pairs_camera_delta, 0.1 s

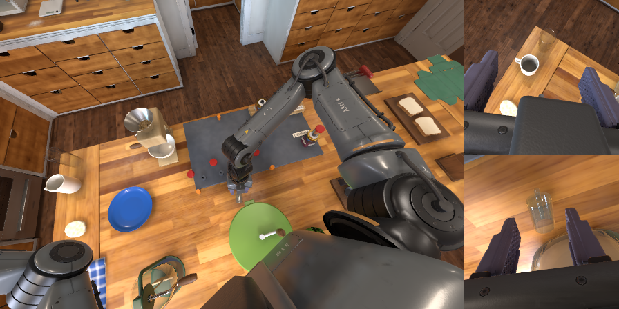R 31 158 688, 3 57 82, 99 -12 5, 52. L -698 49 267, -45 -25 86, 77 -59 23, 94. Base. Head -39 69. Camera 1689, 0 -36 -93

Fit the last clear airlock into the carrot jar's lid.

R: position x=+0 y=+12 z=+12 rotation rx=-5.5 ry=+0.6 rz=+0.3 | L: position x=+0 y=+0 z=+0 | base forward=+0 left=+0 turn_left=+0.0
